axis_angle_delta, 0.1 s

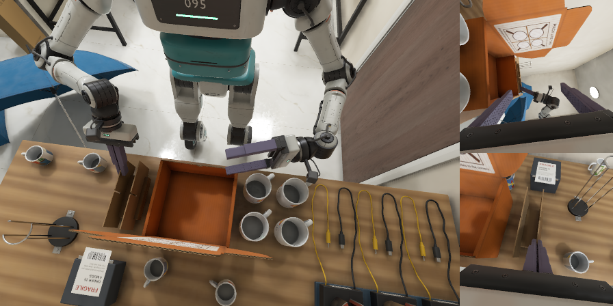R 465 -224 867, 51 -1 -86, -3 -100 0, 2. L 445 114 998, 30 -95 0, 0 0 100, 128. Base. Camera 629 123 1559, -35 -2 -94, -11 99 2

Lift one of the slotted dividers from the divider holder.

right position: -0.6 0.0 1.6; rotation: 0.12 -0.99 -0.04 0.1; gripper: 0.0
left position: 0.0 0.0 0.0
base: 0.0 0.0 0.0
